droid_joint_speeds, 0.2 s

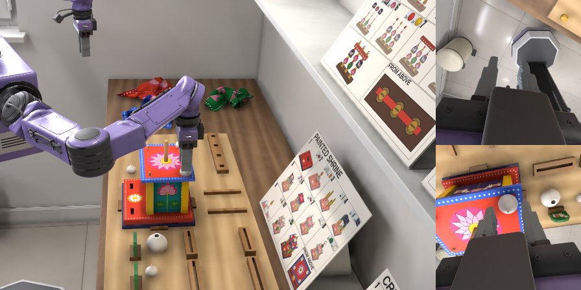R joints 136 83 50 110 -45 -116 89, 435 -415 212, 0 0 -100, -42 -91 0, 39. L joints 155 59 40 114 -26 -107 65, 431 288 300, 0 0 -100, -17 -99 0, 32. Torso joints 769. Base. Camera -253 -1517 1012, 51 70 -50, 83 -56 6

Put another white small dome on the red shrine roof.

[0.01, 0.01, 0.00, 0.02, 0.00, -0.02, 0.02, 0.59, 0.03, 0.03, -0.01, 0.03, 0.00, -0.02, 0.01, 0.66, 0.000, 0.000, 0.000, 0.00]
